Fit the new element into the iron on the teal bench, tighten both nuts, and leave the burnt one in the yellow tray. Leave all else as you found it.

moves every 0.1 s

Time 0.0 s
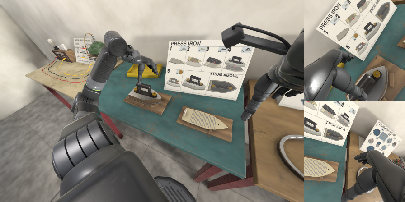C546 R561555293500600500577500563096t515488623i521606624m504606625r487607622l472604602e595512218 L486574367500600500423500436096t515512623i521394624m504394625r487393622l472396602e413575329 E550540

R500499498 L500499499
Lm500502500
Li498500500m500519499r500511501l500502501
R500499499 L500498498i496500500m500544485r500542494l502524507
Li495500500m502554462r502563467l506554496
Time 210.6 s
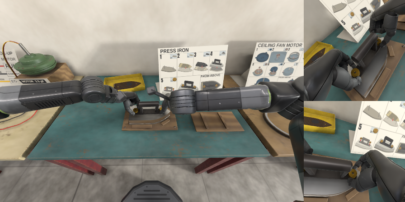C546 R514599330472596505520501598013t515528624i515568625m507544565r490540558l478541552e600543290 L479599329525596487455499411012t515471624i516432625m506456564r490460558l478460552e385541282 E500537

R501499502501449501500i500499500 L500499498500459500500
R499498502500455501500 L500499498500455500500
R499498501500460501500 L501499497501451500500
R499497502500463502500t500502500i500501500m499499510r500500508l501498507 L501499497501446500500t499500501i499501500m500500511r500500508l501501507e546500535
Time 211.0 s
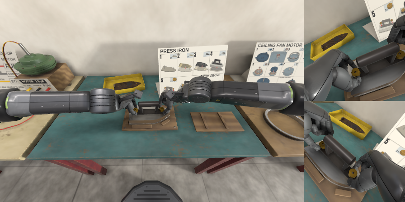C546 R514599331475596486456502590013t515528624i515568625m507544565r490540558l478541552e608541283 L480599329529596504516500401012t515471623i516432625m506456564r490460558l478460552e392544288 E500537

R500498501501467502500t501504499i501497499m499499509 L502499497500443500500t499498501i499503500
R499498501501470502500t501509498i502491498m500500504r500501504l501500503 L503498497500446501500t500499500i500502500m500500507e558502533
R499498500500479501500t501513496i502487497m500500497r500500497l501501498e496515505 L502499496500464501500t501493498i501508498m500499500r500499500l501500500
R499498499500489500500i501488497r500500497 L500499497500483501500t502488497i502513497m500500497r500500497l500500497
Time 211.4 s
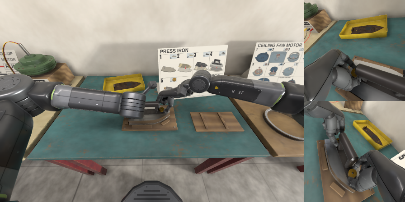C547 R514599331480595477424500565008t516531624i516566625m506543571r490541563l479539557e607546284 L480599329520595523575500434010t515470624i515433625m506457573r490460565l479461559e411545300 E500537

Rm500500497r500500497l500500498e498509502 L499500498t501488497i502514497m500500497
Rm500500497r500500497l500500498 Lm500500497r500500497l500500497
Rt500511497i502488497m500500497l500500498 Lt500490497i501510497m500500497r500500497
Rm500500497r500501497l500501498 Lt500492498i500509498m500500497l501499498
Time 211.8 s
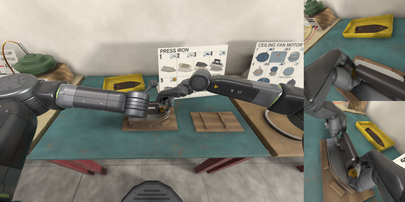C547 R514599331482596477422500563008t516532624i515566625m506543567r490540560l479540554e607548284 L480599329518596523578500437008t515469624i516435625m507456569r490460561l479461555e413545300 E500537

Lt501490497i501510497m500500497r500500497l501499498
Rm500501498r500501498l500501498 Lt501489497i502512496m500500497l500499498
L499499498500499500500i502513496m500500497r500499497l500500498
R498498499m500501498r499501498l500501498 Lm500500497l500499498
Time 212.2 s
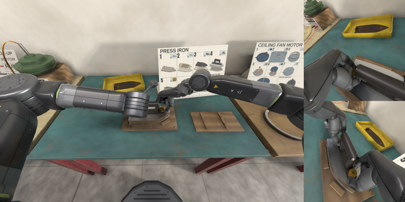C547 R514599331482596477422500563008t516532624i515566625m507544564r490541557l478541552e607548284 L480599329518596523578500437008t516469624i516435625m507456565r490459558l479460553e413545300 E500537

Lt500488497m500499498
Lr499499499l500499499
hold
hold
R499498499500512500500 L499500500500523500500m500499499r500498499
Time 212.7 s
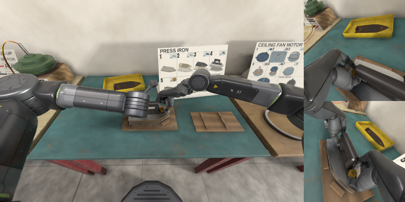C547 R513599331482596477422500563009t516531624i515565625m507544563r490542556l478542551e607547284 L480598329518596523578500438008t516468624i516434625m507455563r490458556l478458551e413545300 E500537

R500498499500524500500 L498500502499546500500e450494475
R500499498501532499500e507489494 L497499502500558500500
R500499498500534499500 L498500502500557500500
R501499498500537500500 L499500502500552500500e457501467
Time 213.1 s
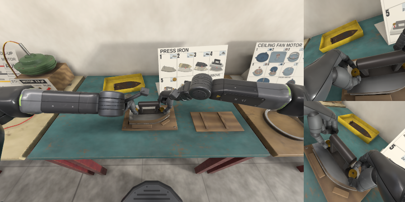C546 R514599331475596486453501588009t514531624i516565625m507544563r490542556l478542551e609544283 L480599329528596505520499402009t516468624i515434625m507455562r490457556l478458551e393544290 E500537

R501499498500539500500 L499500502500546499500
R500499498500544500500 L500500502500541499500
R500499498500551500500 L500500502501538499500e489497489
R499499497501556499500 L501499502501536499500
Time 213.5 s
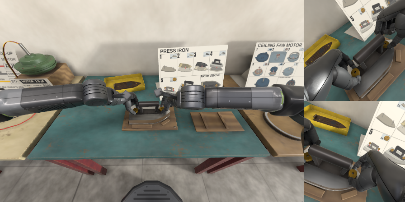C546 R514599331470595503512501599009t514531624i516565625m507544563r490542556l478542551e602544288 L479599329525596488461499408009t516468624i515435625m507455562r490457556l478458551e385543282 E500537

R499499497501559499500t503513496i501490497m500501500r500501500 L501499502501534499500
R499498498500550499500t502507498i501494498 L502499502500528498500t500493498i501507498
R500498499500530499500t500501500i500499500m500499500r500499500e465498514 L502499501500518499500t500499500i500501500
R501499500500502499500t500499500i500501500m500499500r500499500 L501499500501503500500t499500500i500499500
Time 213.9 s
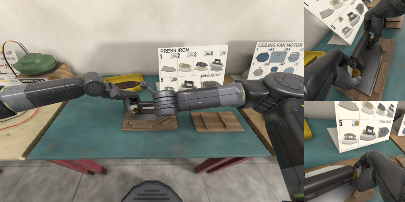C547 R514598330478595520570501572010t513530624i516565625m507545563r490542556l478542551e584544298 L480599330520596479429499429010t517470624i515435625m507455562r490457556l478458551e386544283 E500537

R502499501500471499500t501499500i500501500 L501499499501485500500t499501500i500498500
R503500501499450499500t501499500i500502500 L500499497500472500500t499501499i500497500
R504499501500442500500t501499500i500501500e556497468 L501499497500466500500
R503499502500444500500i500499500 L501499497500463500500e504506504
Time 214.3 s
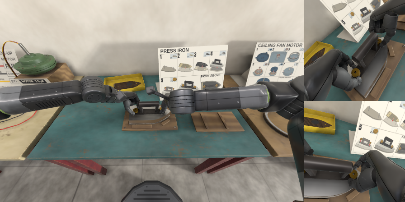C546 R513599331472596505520501598013t514528624i515567625m507544563r490542556l478542551e600542290 L480599329525596486455499411014t516472624i515432625m507455562r490457556l478458551e385542281 E500537

R502499502500450500500 L500499498500460500500
R500499502500455501500 L499499498501457500500t500503500m500501503r500501502l500501501
R500499502500460501500m500500501l500500501 L500498498501451500500i500501500r500502502
R500498502500463501500t501502500m500499511r500499510l501497509 L502499497500446500500t500499501m500502511r500503510l501502508e546501536
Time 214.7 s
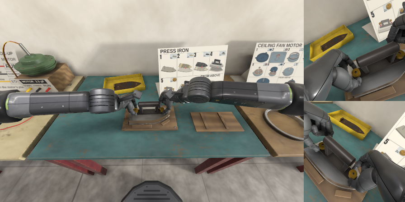C546 R514599331475596487457501590013t514527624i515566625m507544563r490542556l478542551e608542283 L479599329529596504514500401015t516474624i515432625m507455565r490458557l478459552e391545288 E500537

R500498501500466501500t501503500i500497500 L503499497500442500500t500497501i500503501l501502508
R499498501500469502500t501502500i500499500 L502499496500445501500t500496500e560503534
R498498500501478501500t501507499i501494499m500501501r500500501l500501500e495523505 L502498496500462502500t499497500i500504500e544500522
Rt501512497i502489497m500500497r500500497l501500497e498527502 L501499498500486502500t500495499i501504499e519491508
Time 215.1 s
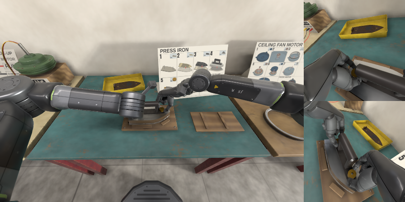C547 R513598331481596477424500565011t515528624i516565625m507543573r490541566l479539559e606546284 L480599329520595522575500434011t515471624i515433626m507457574r490460566l479461560e411546300 E500537

R500499498500508500500t501514496i501489497l501500497 L498499499499517501500t500490497i501510497m500500498r500500497l500499498e485485492
R501499498500523500500t501514496i501488497m500500497r500500497l501500497 L497499500499543500500t502486496i502514496m500500497l501500497
R500499497500533499500t501511497i501490497m500500497r500500497 L497499501499556500500i502514496m500500497r500500497l501500497
R500499497500536499500t501506499i501494499m500500497l500500498e502495498 L497499502500558500500i502514496m500500497r500500497l501500497
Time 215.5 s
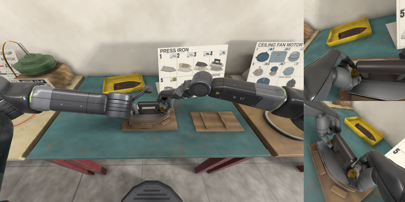C547 R514598331477596483442500582009t514530624i515564625m507543569r490540562l479539555e609548283 L480599329526596510538500408008t516469624i516435625m507457571r490460563l479461557e399542293 E500537

R500500497500540500500m500500497r500500497l500500498e496509503 L499499502500556500500t500487496m500500497r500500497
R500500497500545500500t502508498i501492498m500500497l500501498 L499499502500550499500m500500497r500500497l500500498
R500500497500551500500t503510497i501490497m500500497r500501497l500501498 L500499502500544499500t499487496i502513496m500500497r500500497l500500498
R499499497500554500500t503512497i501488497m500501498 L500499502500538499500
